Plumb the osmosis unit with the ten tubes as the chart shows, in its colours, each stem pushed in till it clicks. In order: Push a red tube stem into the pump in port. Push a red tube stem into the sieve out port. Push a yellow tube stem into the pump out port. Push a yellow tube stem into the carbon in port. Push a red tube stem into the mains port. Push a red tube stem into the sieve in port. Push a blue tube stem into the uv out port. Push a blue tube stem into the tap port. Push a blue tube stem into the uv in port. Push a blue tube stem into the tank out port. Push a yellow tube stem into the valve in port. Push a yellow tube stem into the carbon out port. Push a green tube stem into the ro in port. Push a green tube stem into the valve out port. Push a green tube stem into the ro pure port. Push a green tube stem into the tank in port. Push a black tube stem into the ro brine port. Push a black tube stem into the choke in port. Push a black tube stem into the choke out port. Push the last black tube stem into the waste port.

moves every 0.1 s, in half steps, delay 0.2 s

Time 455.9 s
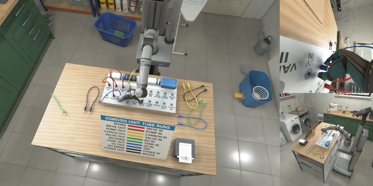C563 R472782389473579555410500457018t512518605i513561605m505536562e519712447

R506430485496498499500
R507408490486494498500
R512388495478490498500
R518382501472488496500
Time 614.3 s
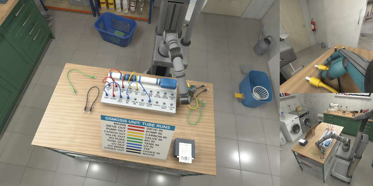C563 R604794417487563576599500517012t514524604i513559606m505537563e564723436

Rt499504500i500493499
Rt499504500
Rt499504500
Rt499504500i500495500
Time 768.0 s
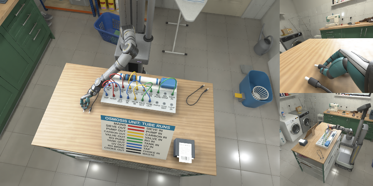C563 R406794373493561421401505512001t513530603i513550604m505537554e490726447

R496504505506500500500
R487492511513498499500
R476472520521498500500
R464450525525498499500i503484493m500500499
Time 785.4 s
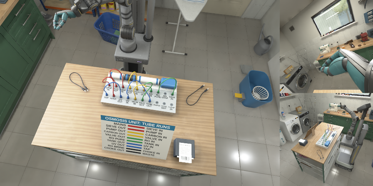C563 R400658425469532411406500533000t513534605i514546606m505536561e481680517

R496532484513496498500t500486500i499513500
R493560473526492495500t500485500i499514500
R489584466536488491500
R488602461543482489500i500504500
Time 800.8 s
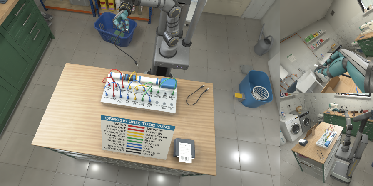C563 R493650415543510410410500456002t513529605i513550606m506538552e564680492

B500560500
B500553500
B500546500
B500538500
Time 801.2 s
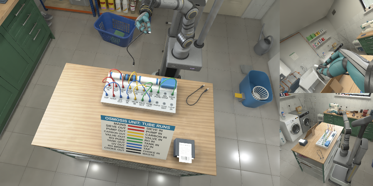C563 R518649412543510410410500457002t513529605i513550606m506538552e588680489

B500530500
B500521500
B500513500
hold
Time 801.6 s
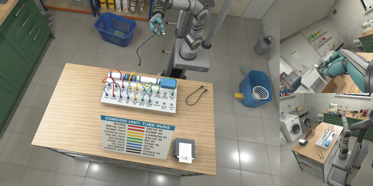C563 R530649410543510410410500457002t513529605i513550606m506538552e600680487

hold
hold
R509494490502504501500
R527488479504510501500
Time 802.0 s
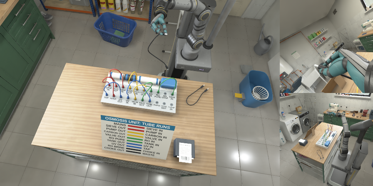C563 R531650409543510410410500457002t513529605i513550606m506538552e602680486

R545480465506518502500
R557476454506524502500
R568468444508530502500t500514495i502486495
R579466435510534503500t501517494i503484494
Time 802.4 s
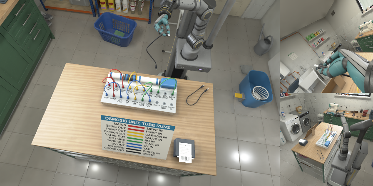C563 R537647405535513407406501465002t513529605i513550606m506538552e607679488

R584468430510536503500t501519493i503482493
R586476425510536503500t503521492i504480492
R581496421510538503500t503519493i504482493
R575512417508540502500t503516495i503484494
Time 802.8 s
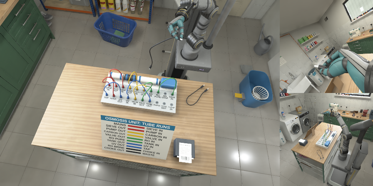C563 R551642393515519403401501485002t512529605i513550606m506538552e615679489

R564532420508542500500t502512496i500487495
R555544424506540500500t504511496i496487495
R544552432506540500500i500487495
R540552439504538499500t504513496
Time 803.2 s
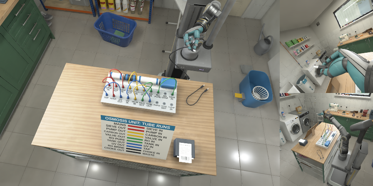C563 R562647379492525404400501509002t512529605i514550606m506538552e615680484

R535556443502536501500
R530570446500534500500t502514496e428526423
R527586449501532502500t502517494i502485494e459526426
R519584462501526502500t503519493i503482493
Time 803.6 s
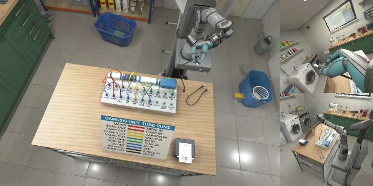C563 R568657369471527408405501531002t514529605i514550606m506538552e602682474

R509574476501520502500
R502558486500514500500t502513496i500487496
R498542493501510498500i496487495
R497522495t504512496
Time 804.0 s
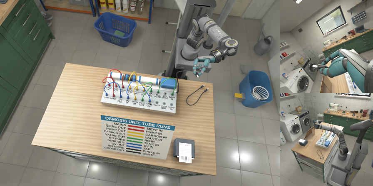C563 R571671364458527413410500544001t512530605i519549606m506538552e599685466

Rt505513496i500487495
R498502499
hold
hold
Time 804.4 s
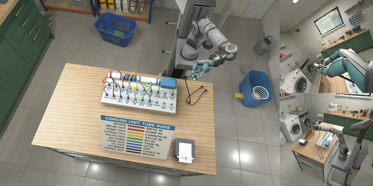C563 R570674363456528415411500546002t515529605i513550606m506538552e598686465

hold
Rt500513496i502488496
hold
hold
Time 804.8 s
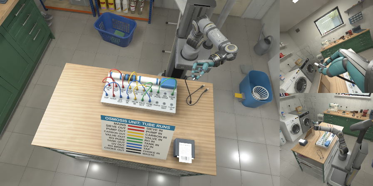C563 R570674363456528415411500546002t516529605i513550606m506538552e598685466

hold
hold
hold
hold
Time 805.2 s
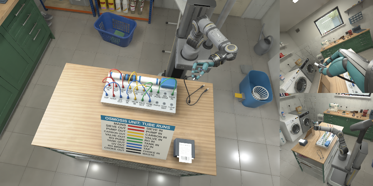C563 R570674363456528415411500546002t515529605i513550606m506538552e598685466

Rt499513496i502487496
hold
hold
hold
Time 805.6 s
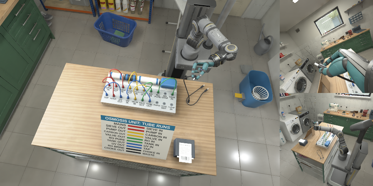C563 R570674363456528415411500546002t514529605i513550606m506538552e598685466

hold
hold
hold
hold
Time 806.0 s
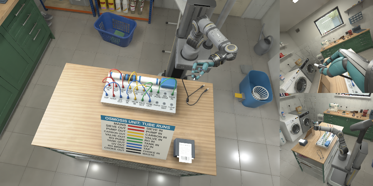C563 R570674363456528415411500546002t513529605i513551606m506538552e598685466

hold
hold
hold
hold
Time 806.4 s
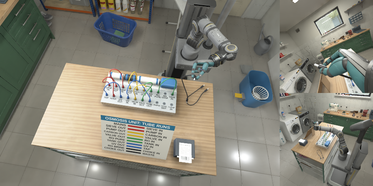C563 R570674363456528415411500546002t513529605i513551606m506538552e598685466

hold
Re510498501
Re520494504
Re526492505
